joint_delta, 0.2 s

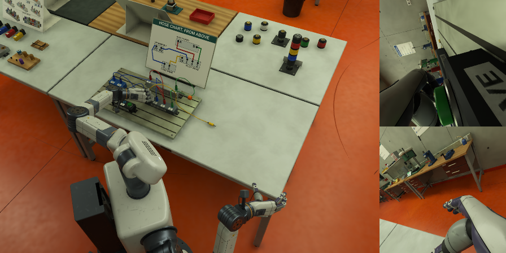R joints 22 9 -21 140 0 -89 95, 520 -81 235, 58 72 -38, 76 -65 -5, 96, tips 15 -12 123, 21 106 124, 4 106 125, -13 107 122, -28 104 102. L joints 99 129 -120 76 -5 53 3, 244 749 66, 75 49 -44, -58 81 -7, 0, tips 15 -37 105, 18 -58 108, 7 -45 63, -10 -43 56, -22 -42 51. Torso joints 628. Base. Camera 77 -557 1400, 18 60 -78, 94 -33 -4

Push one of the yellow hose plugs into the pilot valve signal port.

R498501501500501502500500 L497501504502501500502500t500501500i500499500m500500499r500500500l500500500 B500500500
